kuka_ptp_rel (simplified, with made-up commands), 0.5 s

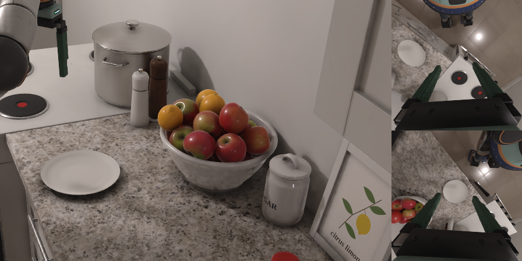R joints 24 136 11 108 -36 106 -158, 241 -351 365, 3 -2 -100, 1 100 -1, 80. L joints 145 4 -105 74 -35 97 -113, 347 -21 353, 0 0 -100, 0 100 0, 80. Torso joints 373. Camera -765 -993 920, 82 25 -51, 33 -94 7

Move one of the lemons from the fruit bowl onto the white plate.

R: PTP_REL {A1 8.14, A2 -10.20, A3 -10.94, A4 15.65, A5 -28.67, A6 -19.22, A7 16.05}
L: PTP_REL {A1 -0.04, A2 0.26, A3 -0.05, A4 0.63, A5 -0.07, A6 -0.40, A7 0.17}
SET_torso({t1 2.1})
